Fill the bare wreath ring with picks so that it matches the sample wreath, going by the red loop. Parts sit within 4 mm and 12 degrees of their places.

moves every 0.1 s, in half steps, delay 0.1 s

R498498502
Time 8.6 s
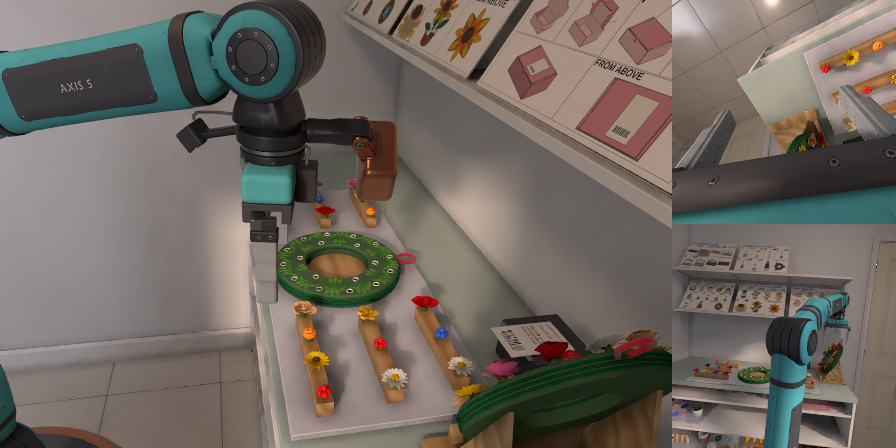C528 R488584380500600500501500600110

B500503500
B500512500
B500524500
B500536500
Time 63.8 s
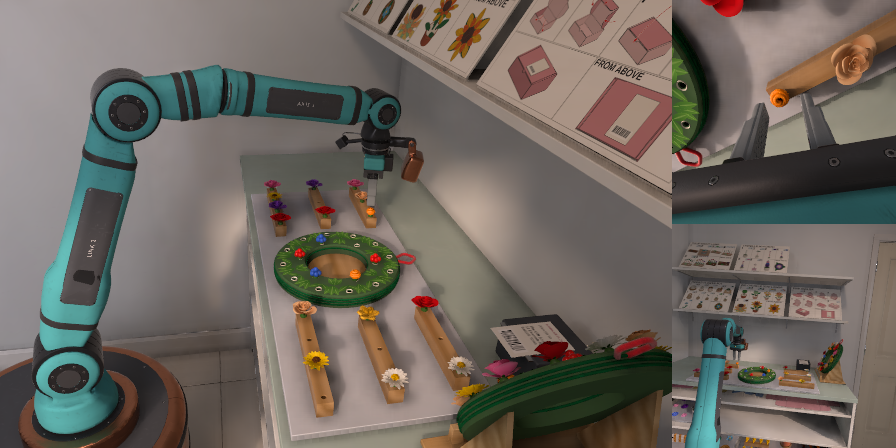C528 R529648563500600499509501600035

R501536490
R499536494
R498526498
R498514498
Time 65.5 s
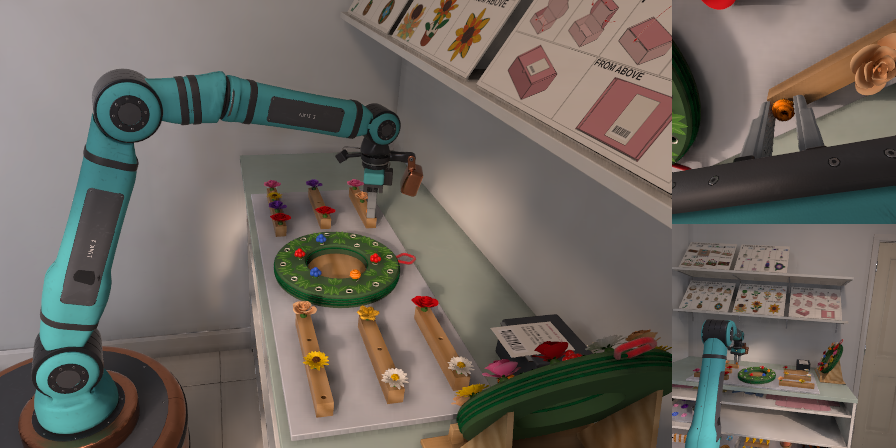C528 R530656562500600500509500600022

R495438492
R492426479
R485432449
R478448418
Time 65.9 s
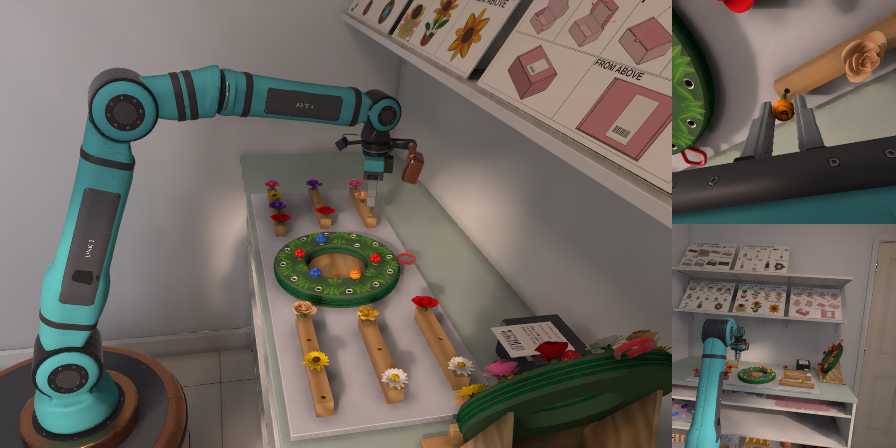C528 R529646560500600500509500600022

R474470394
R472486386
R469498384
R470506386
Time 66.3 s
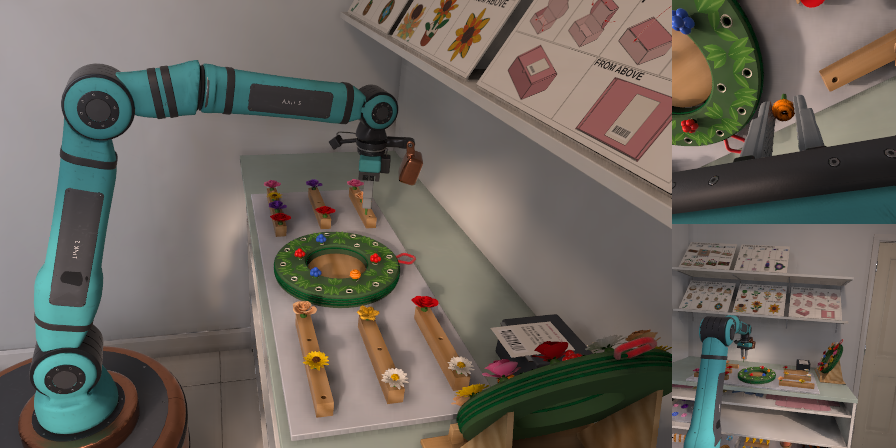C528 R525641542500600501509499600022

R473516402
R479530422
R488536451
R491536473
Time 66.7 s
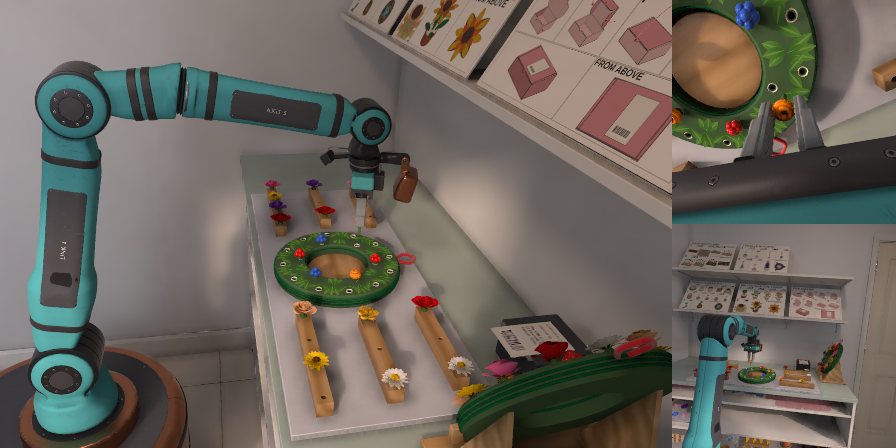C528 R521645526500600501509499600022

R495524490
hold
R498500498
hold
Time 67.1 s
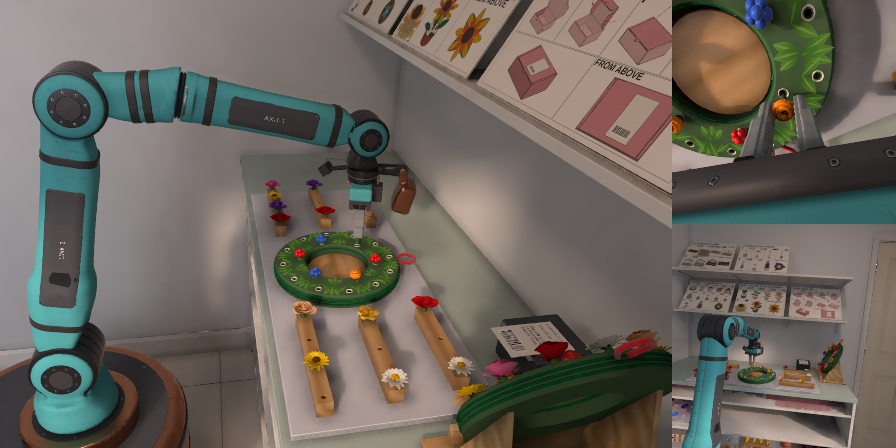C528 R520649524500600500509500600022

hold
R498500498
R498502498
R498506498
R498508498
R498512498
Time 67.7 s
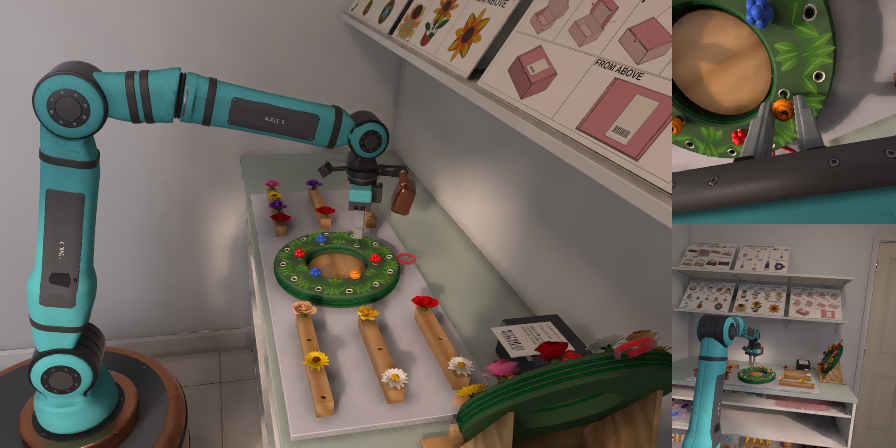C528 R520650523500600500509500600022

R498512500
R498512500
R498512500
R498512498
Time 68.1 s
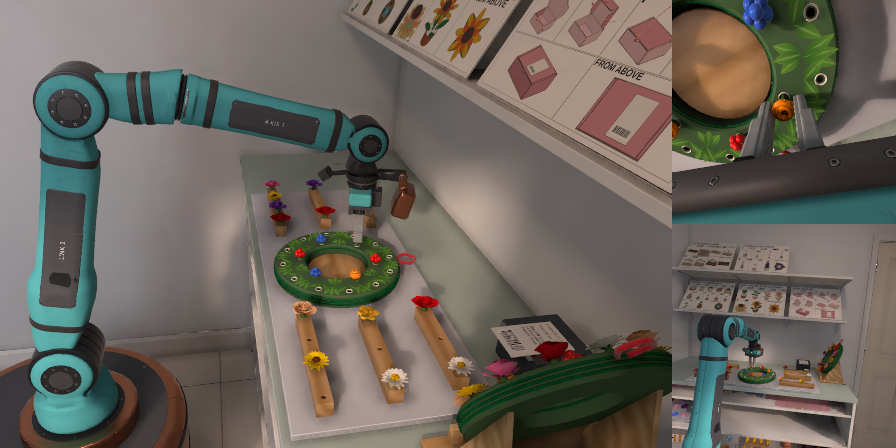C528 R520653523500600500509500600022

R498512498
R498510498
R498510500
hold
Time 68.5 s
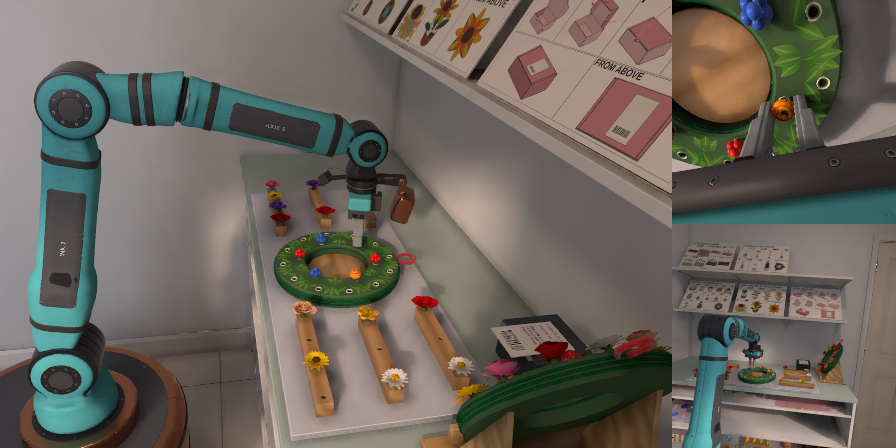C528 R520655523500600500509500600022

hold
R498500498
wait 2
R498500498500500500510
R498500498500500500508
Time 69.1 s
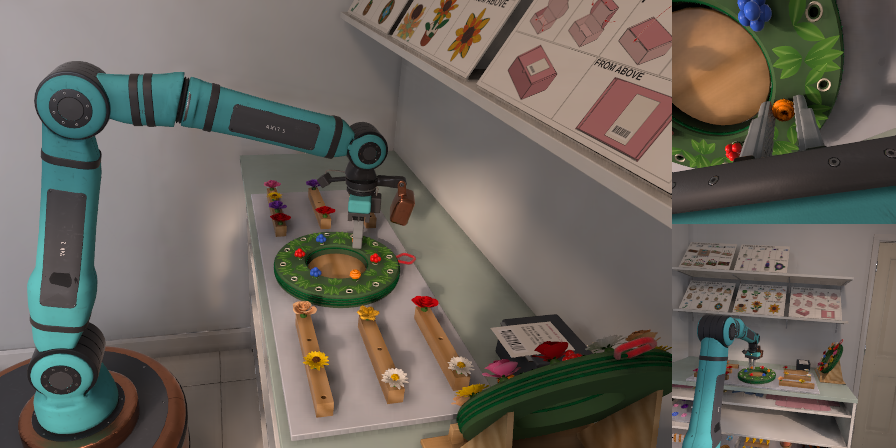C528 R520656523500600500509500600022

hold
hold
R498488500
R498470500
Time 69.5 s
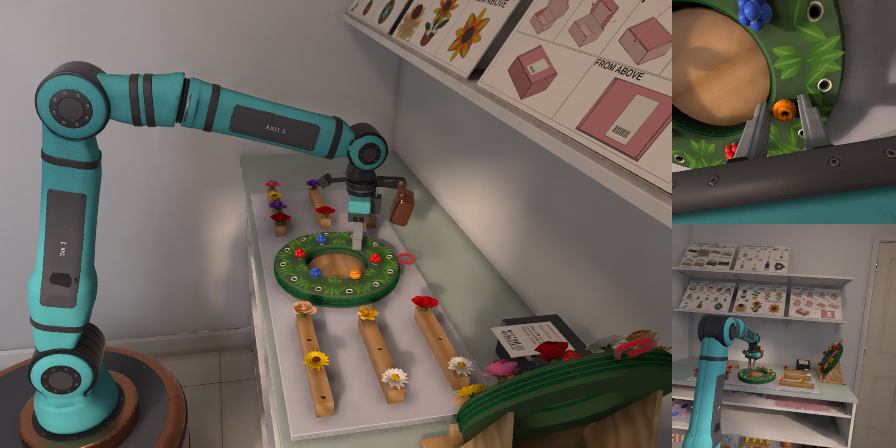C528 R520656523500600500509500600030

R503454490
R511448469
R521454440500500500528
R532470411
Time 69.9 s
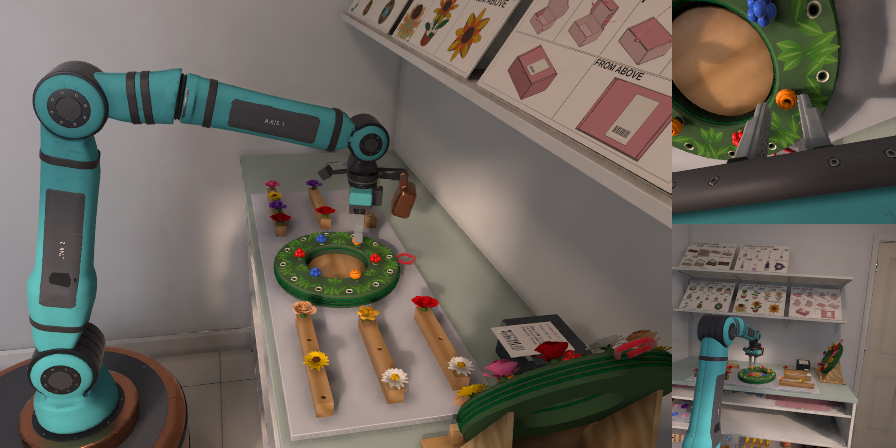C528 R521650522500600500509500600030

R538484392
R542494384
R542496382
R541498380
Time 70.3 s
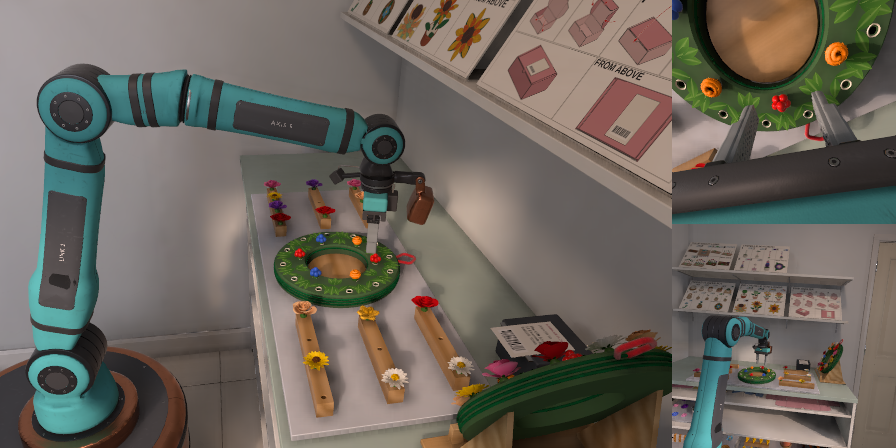C528 R527647505500600501509499600058

R543498380
R543498380
R544498382
R542498382
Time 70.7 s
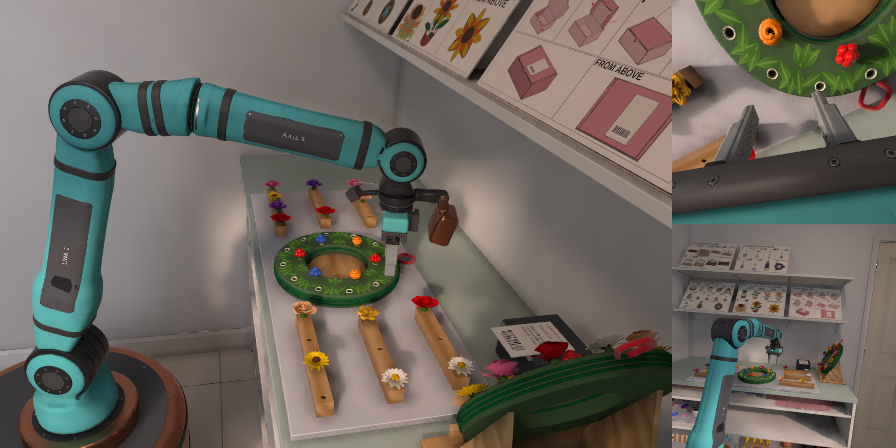C528 R535646483500600501509499600058

R542498382
R542498382
R544498382
R544498382
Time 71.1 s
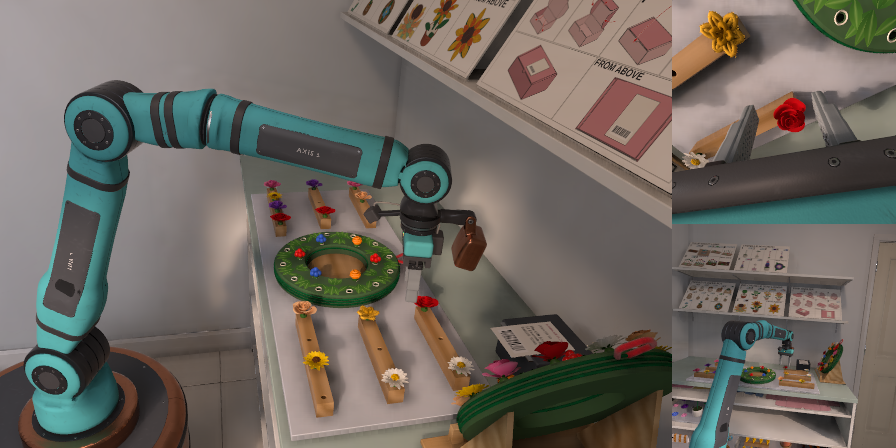C528 R543647462500600501509499600058

R543498382
R542498384
R540498390
R535498402
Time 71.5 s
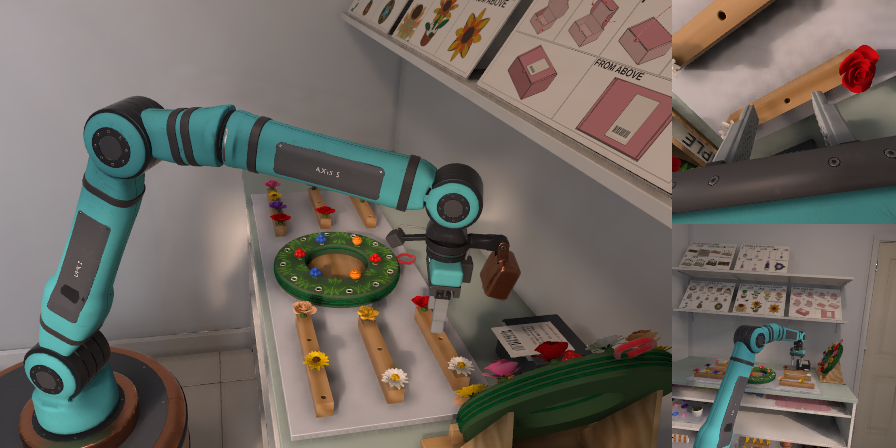C528 R551647441500600501509499600058

R529500419
R521500440
R512502459
R506500481
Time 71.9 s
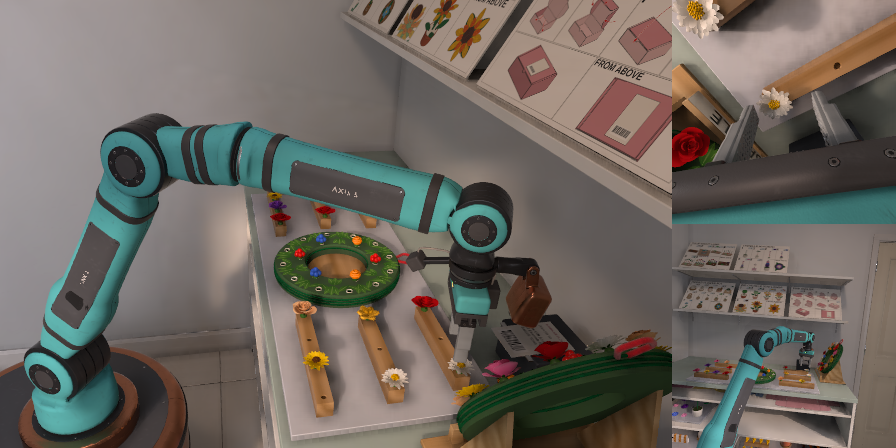C528 R557647425500600501509499600058

hold
hold
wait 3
R498496504
hold
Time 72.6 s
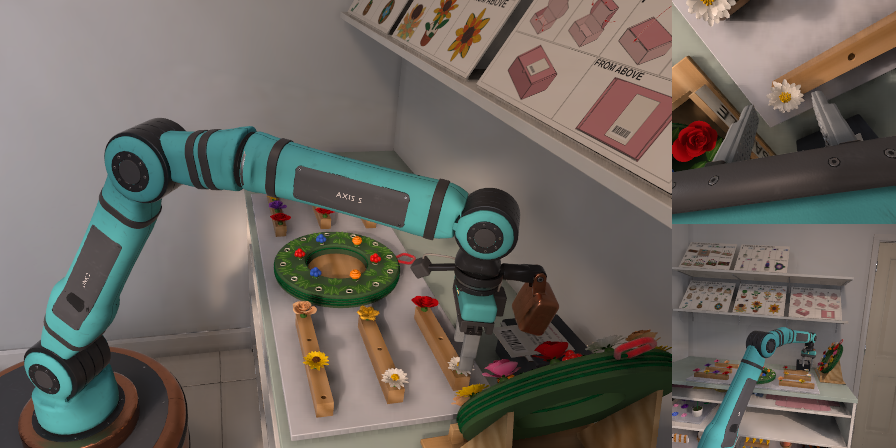C528 R558647422500600500509500600058

hold
hold
R498512502
R498528502
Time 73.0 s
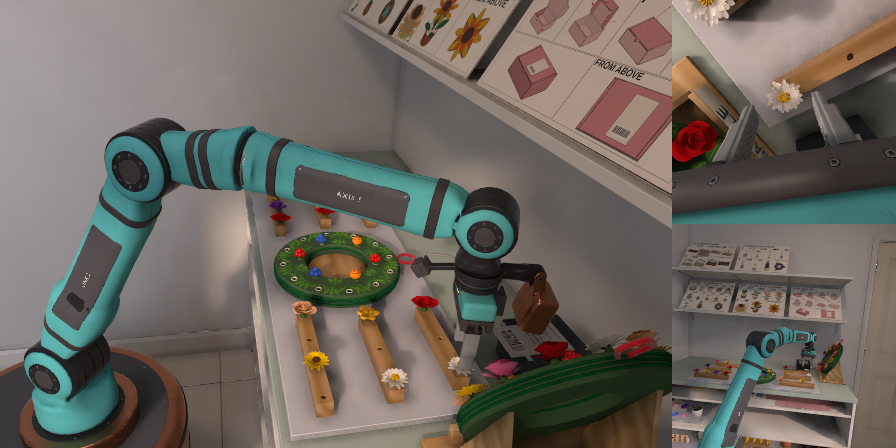C528 R558647423500600500509500600058

R500538502
R500536502
R498526502
R498516500
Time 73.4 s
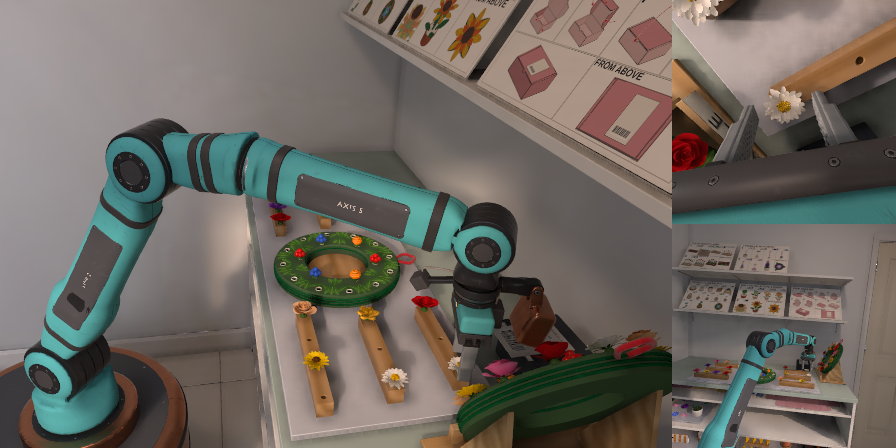C528 R558654423500600500509500600058

R498506500
R498502502500500500479
R498500502
hold
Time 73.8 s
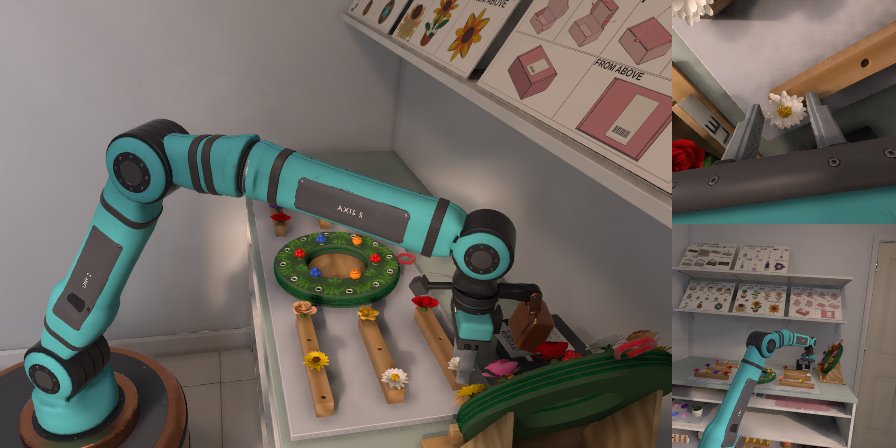C528 R558656422500600500509500600043

hold
R498480502
R496458504
R495432512
R491422529
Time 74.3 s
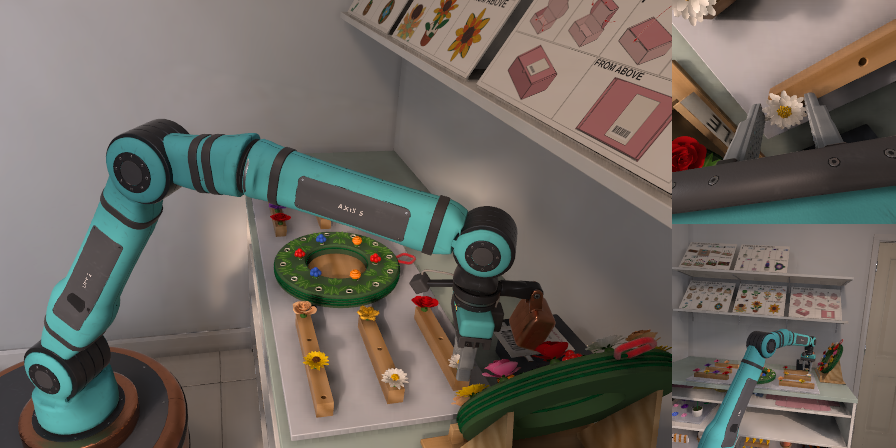C528 R558654423500600500509500600043

R484432564
R477452596
R471474619
R469488627
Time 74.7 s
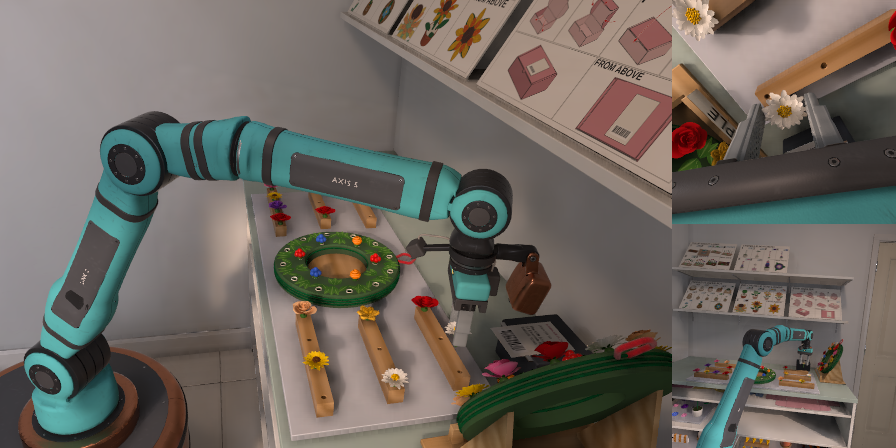C528 R556642432500600500509500600043

R469494627
R469496629
R467496629
R467498629
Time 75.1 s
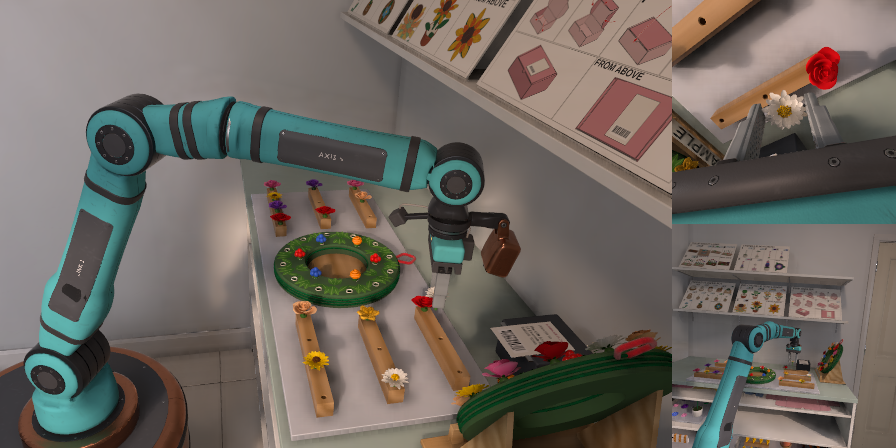C528 R551641454500600500509500600043

R467498629
R467498629
R467496629
R469496627
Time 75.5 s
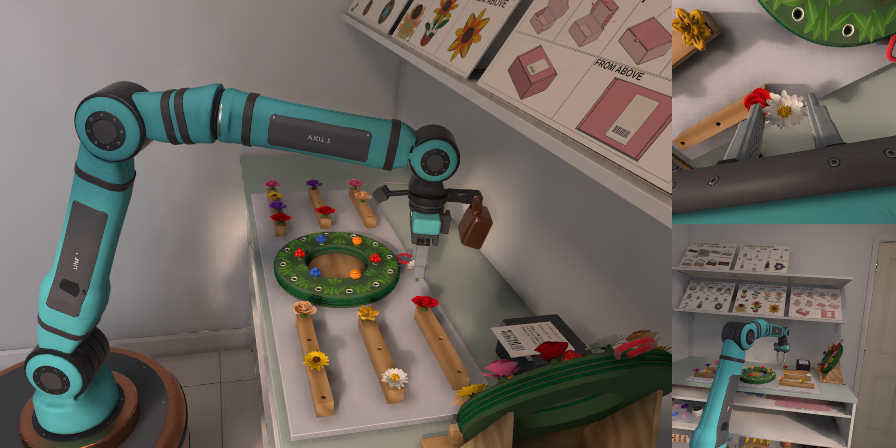C528 R546641477500600500509500600043

R467500627
R469504623
R472516609
R478528586
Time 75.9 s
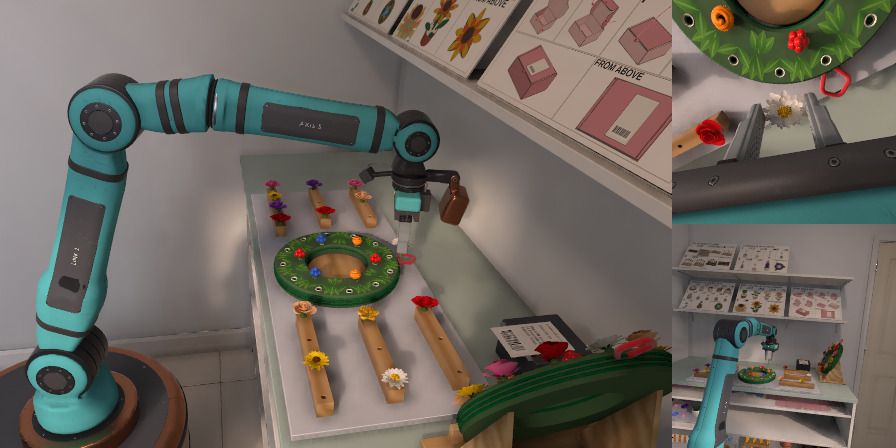C528 R540642500500600500509500600043

R487538555
R493538529
R495526512
hold
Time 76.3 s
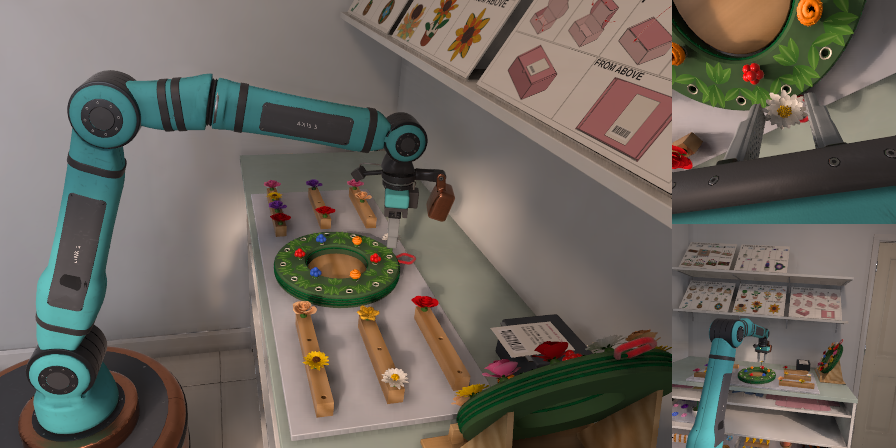C528 R538648512500600500509500600043

hold
R498496498
hold
hold
hold
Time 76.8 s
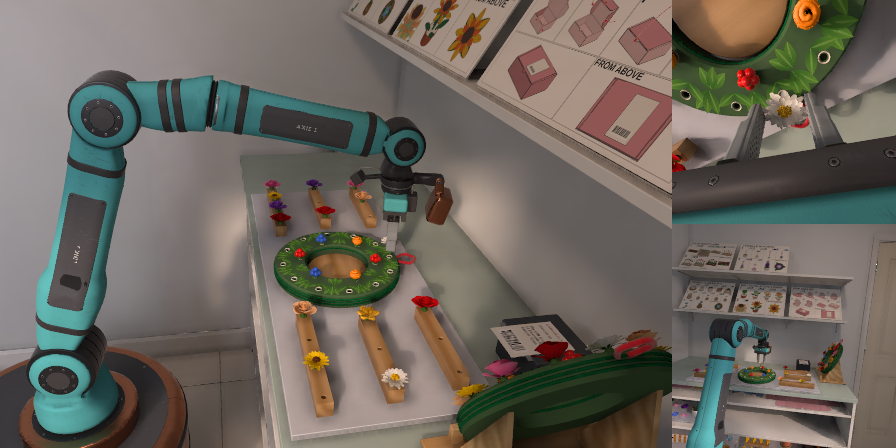C528 R537649513500600500509500600043

R500498498
R500498496
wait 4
R496500498
R494502499
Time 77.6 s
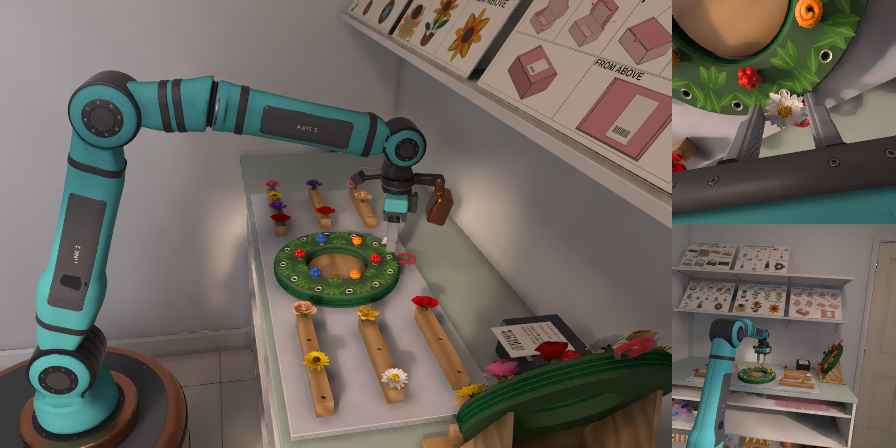C528 R537649512500600500509500600043

R494506499
R496508500
R498510500
R498512500
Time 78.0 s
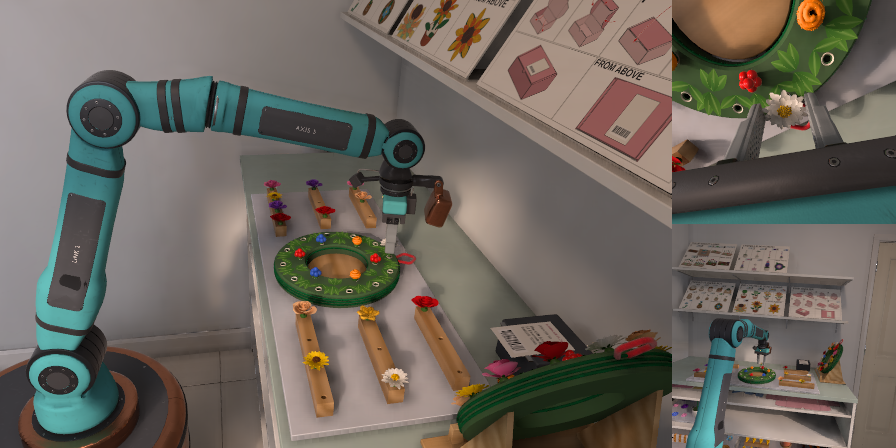C528 R537651512500600500509500600043

R498512498
R498514498
R498512498
R498512500
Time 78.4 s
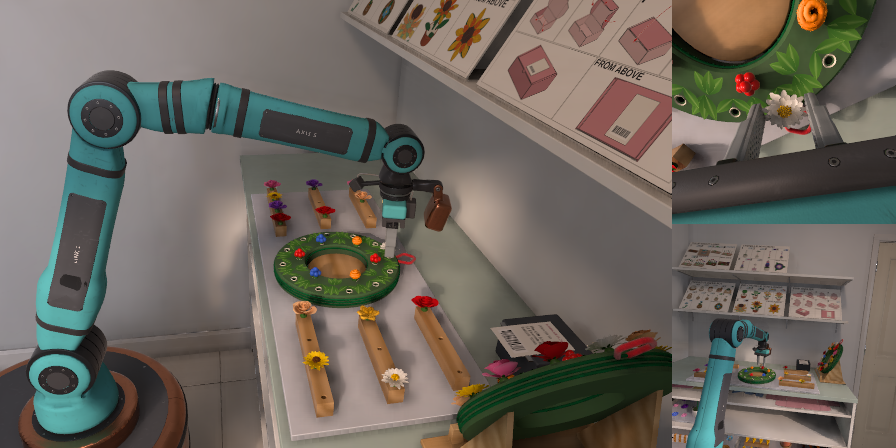C528 R537653512500600500509500600043

R498510500
R498510500
hold
hold
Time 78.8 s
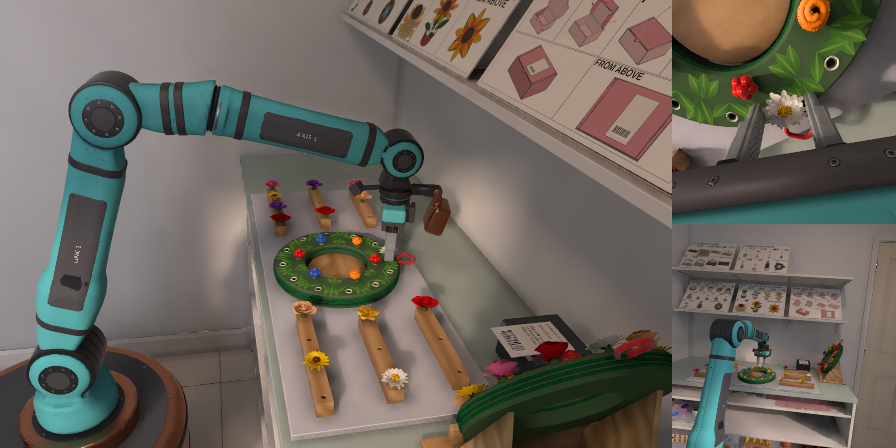C528 R537656512500600500509500600043

R498500498
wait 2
R498500500500500500510
R498500500498500500508
hold
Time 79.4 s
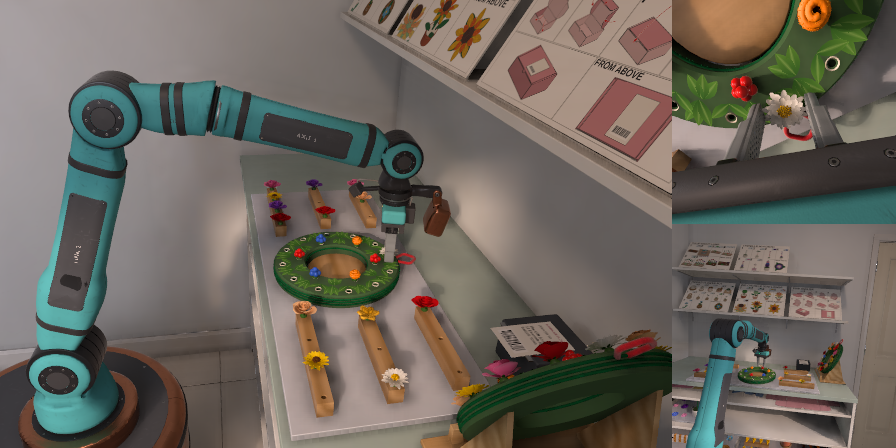C528 R537656512500600500509500600046

hold
R498488498
R498472498
R501456490502508498500
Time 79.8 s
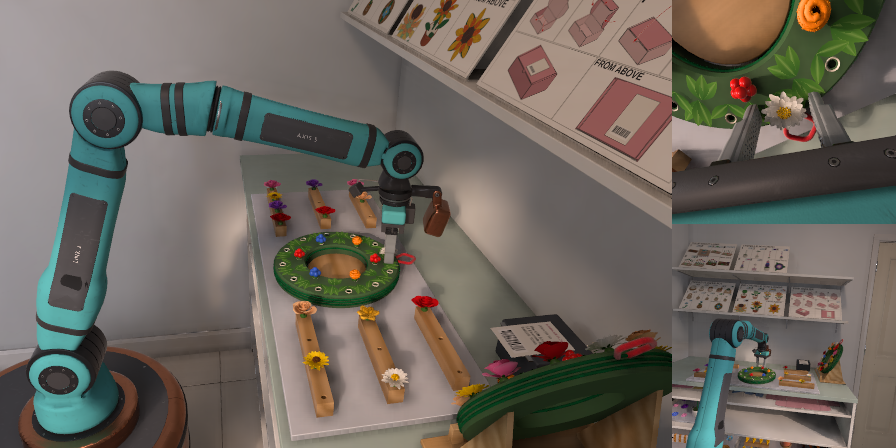C528 R537656512500600499509501600051

R505448471502520498500
R512454442500532500515
R520470414500538500500
R526484393500540500500
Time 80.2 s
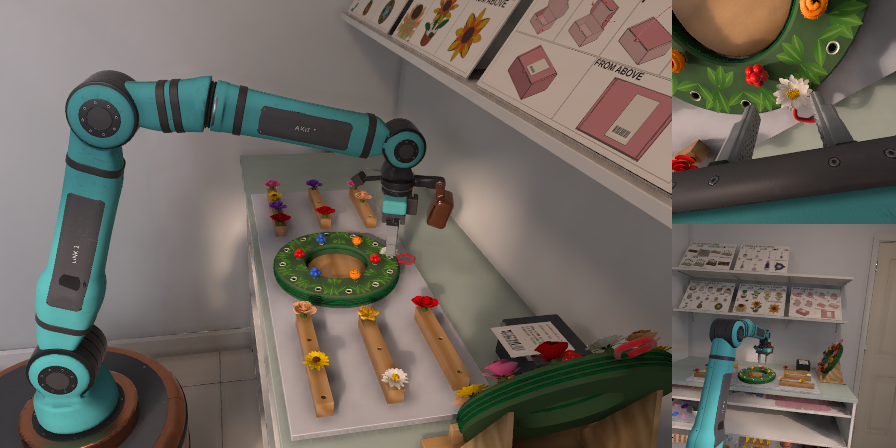C528 R538648508500600500519500598065

R530494383500540500500
R529496381500540500500
R530498380498540501500
R527498388498540501500
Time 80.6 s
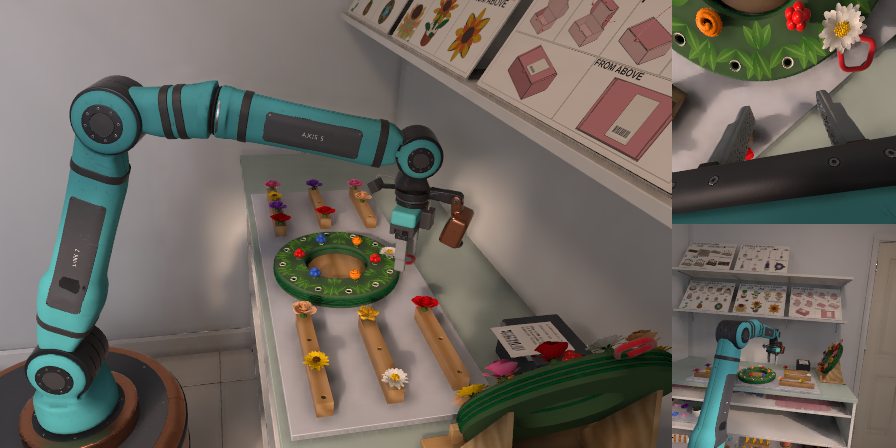C528 R543647488500600501543499590066

R525498400498540501500
R519500419499536498500
R515502439499532498500
R508502460499522498500
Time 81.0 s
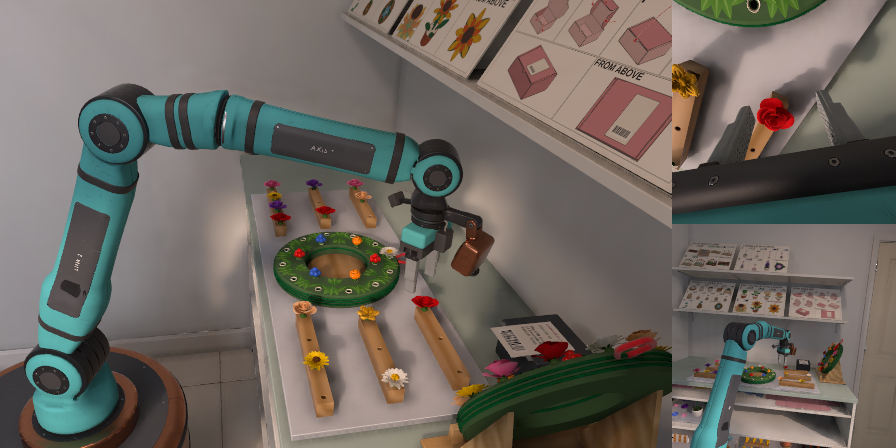C528 R548647470500600500564500577066

hold
R500498494499504501500
hold
R499498501
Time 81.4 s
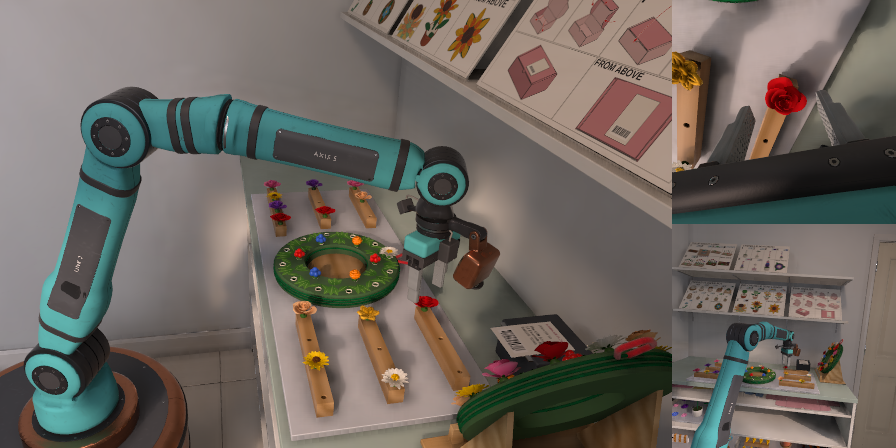C528 R549647464500600500571500571066

hold
hold
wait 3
R501512501500500500492
R503528500
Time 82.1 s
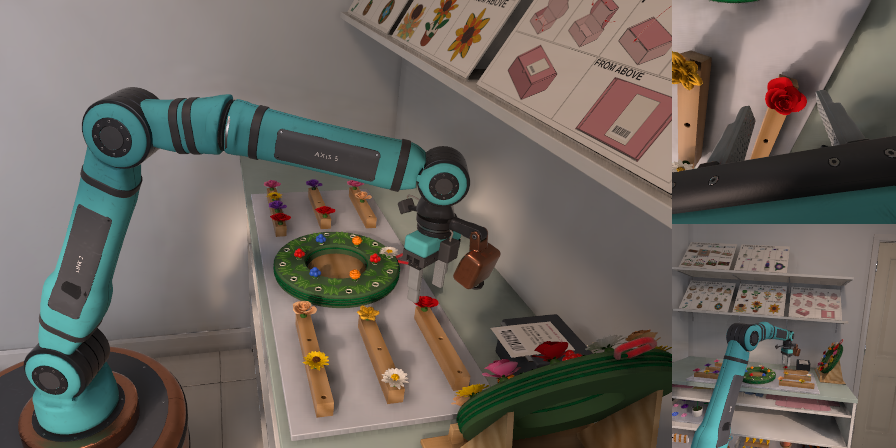C528 R549647465499600500571501570066

R501538499
R499538499
R497526500
R499516501
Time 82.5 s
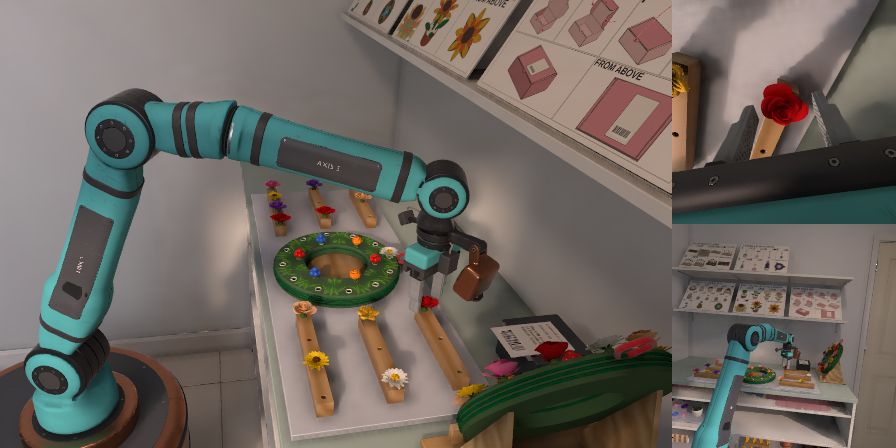C528 R550654464499600500571501570058

R499506501
R499502501500500497480
R499500501
R497500500
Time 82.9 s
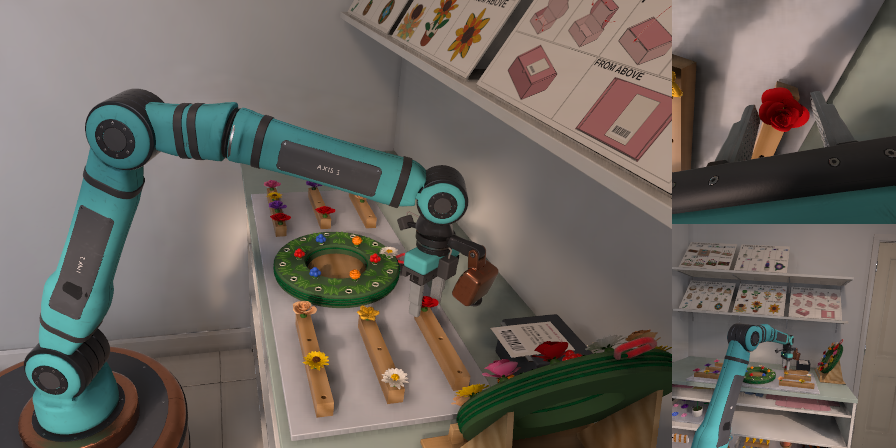C528 R550656464500600500571500570046

hold
hold
R499498501499500501492
hold
hold
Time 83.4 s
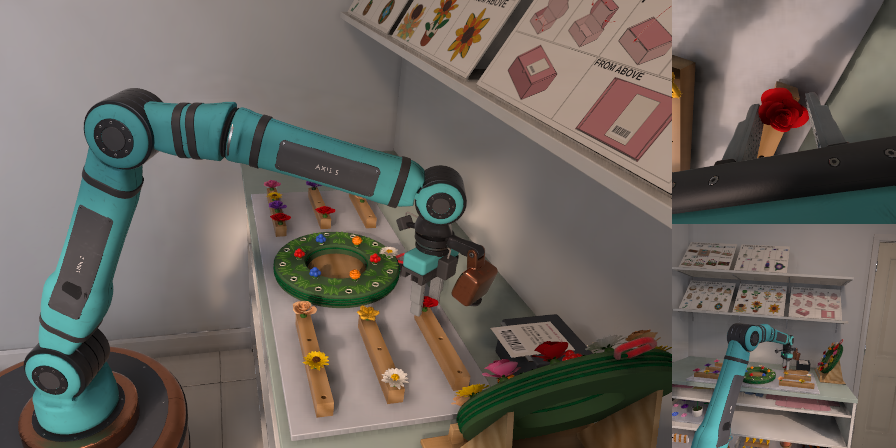C528 R550656464500600500571500570045

hold
R497478500
R497456503
R493432513
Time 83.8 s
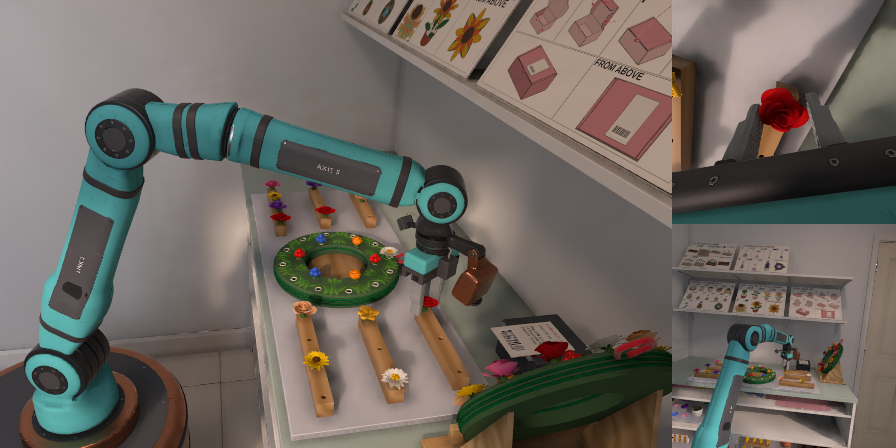C528 R550655464500600499571501570045

R485422530
R473434564
R459454595
R451478618
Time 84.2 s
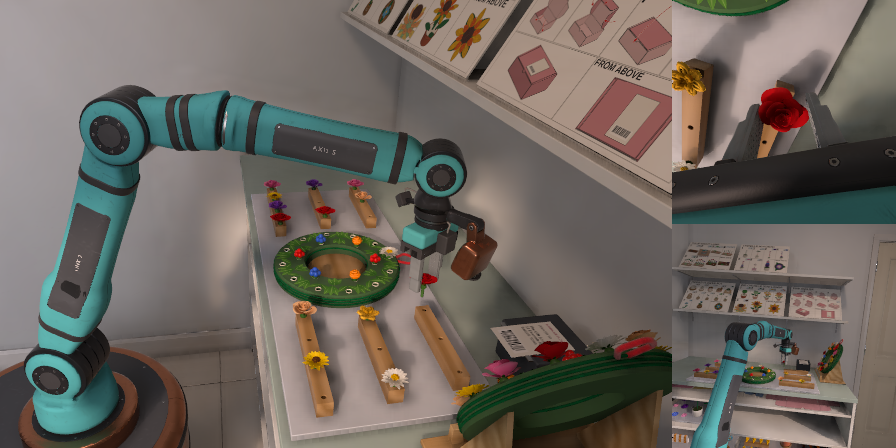C528 R548644469500600499571500570045

R450496622
R455514608
R464528588
R475538557503500500500
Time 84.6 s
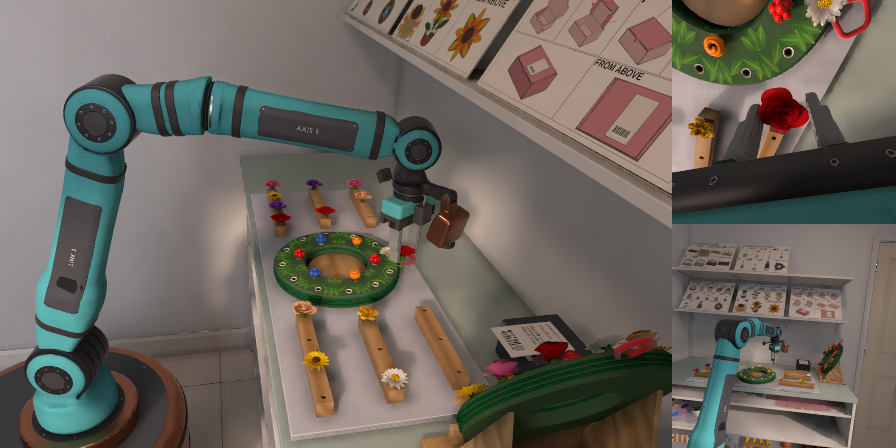C528 R540642490500600499571501570045

R486540531
R494526511
R497510503
R497500500
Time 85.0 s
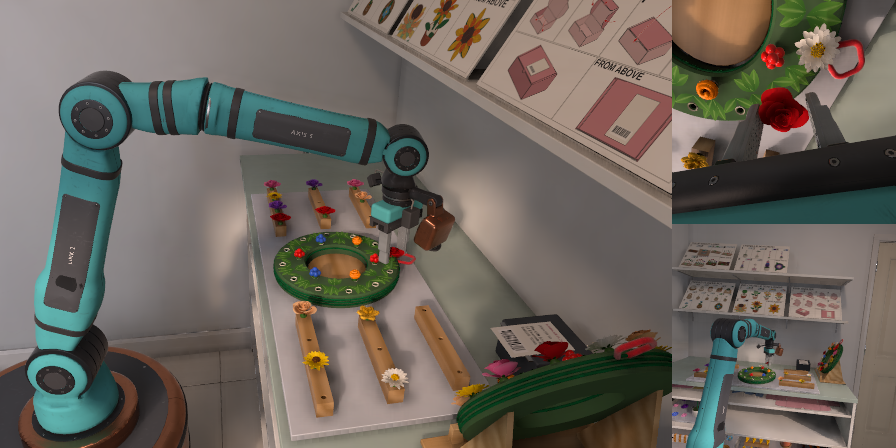C528 R537649497500600500571500570045

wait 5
R499498499
hold
hold
R497498500
R496502499
R496506499
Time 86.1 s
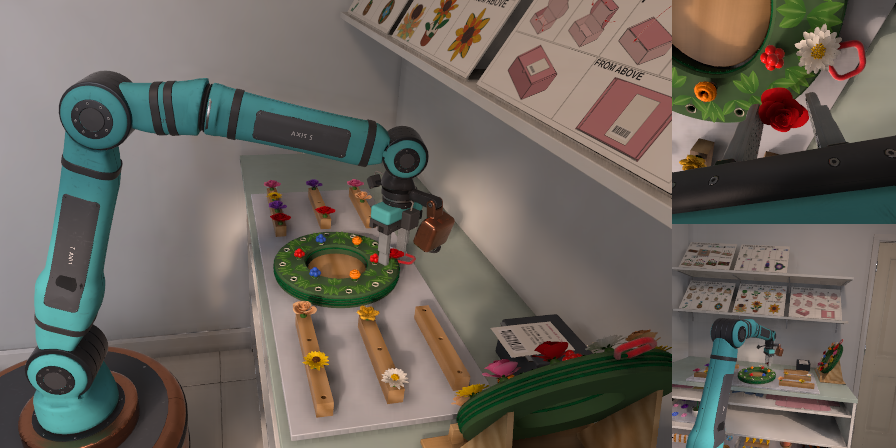C528 R537649497500600500571500570045

R497508500
R497510500
R497510500
R497510500
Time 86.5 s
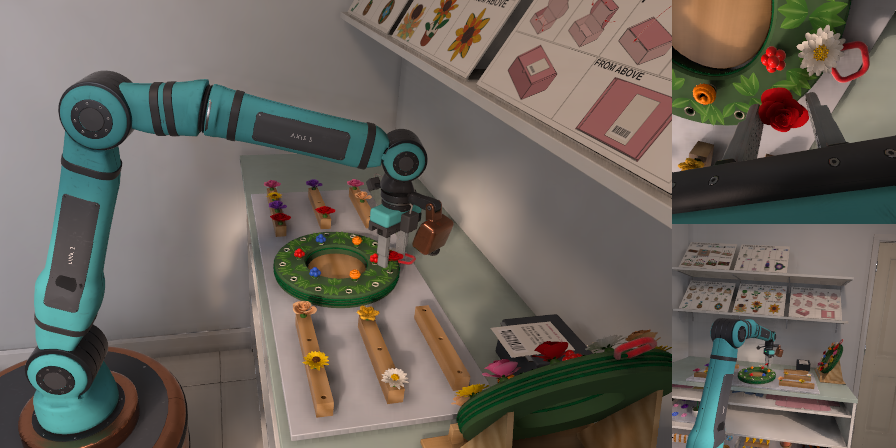C528 R536651497500600500571500570045

R499512499
R499512499
R499512499
R497512500
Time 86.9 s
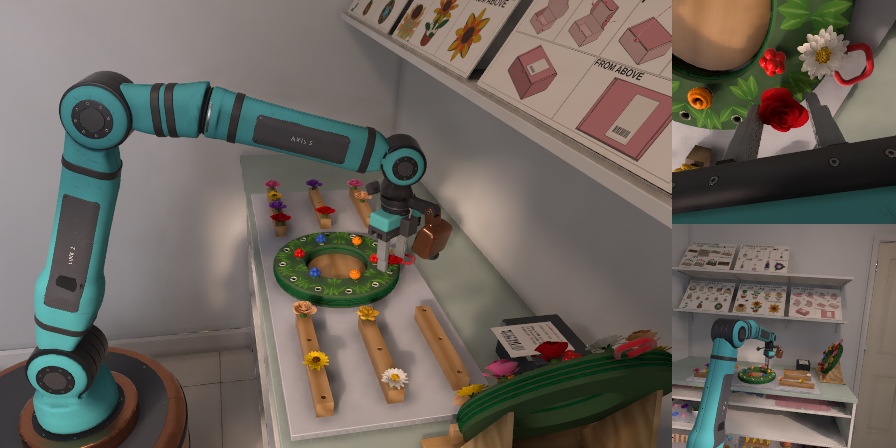C528 R536653497500600500571500570045

R497512500
R497510500
hold
hold
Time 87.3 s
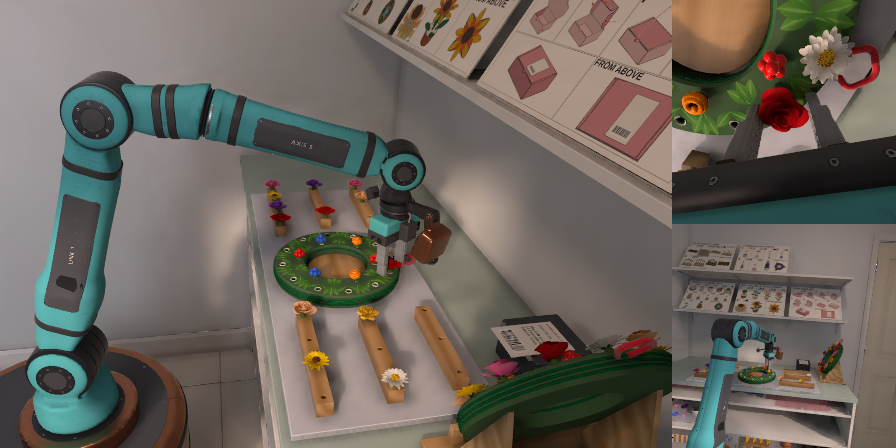C528 R536656497500600500571500570045

R500500500500500500510
R500500500500500500508
hold
hold
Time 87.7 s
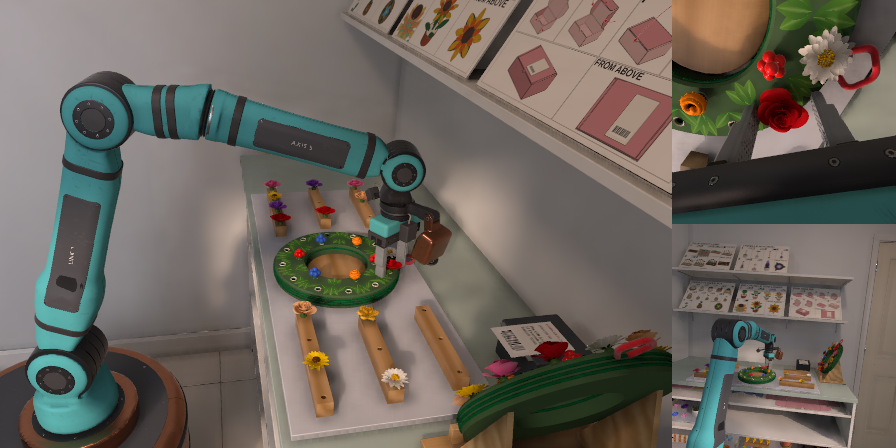C528 R536656497500600500571500570055

R497494500
R497478500
R497460503
R494448523500490500500
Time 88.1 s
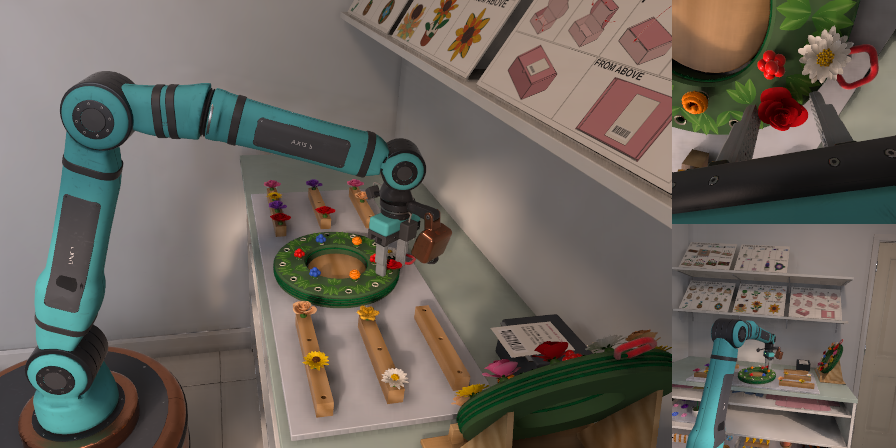C528 R536655497500600500571500570053

R490450547500478500513
R487464580500470500500
R483480604500468500500
R481492619500468500500
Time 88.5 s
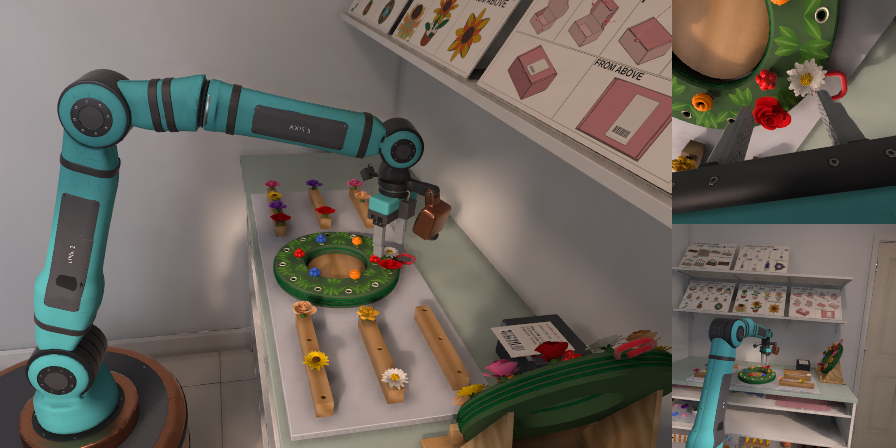C528 R535647507500600500561500579066

R480496624500468500500
R479496624500468500500
R480496623502470499500
R481498623502470499500
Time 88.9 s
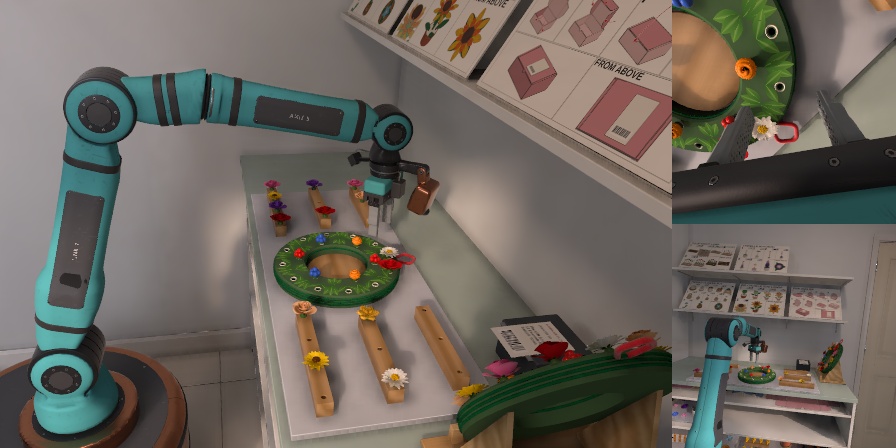C528 R532647529500600499544501590066

R481498624503470501500
R481498622501468502500
R480498624502468499500
R481498623502468499500
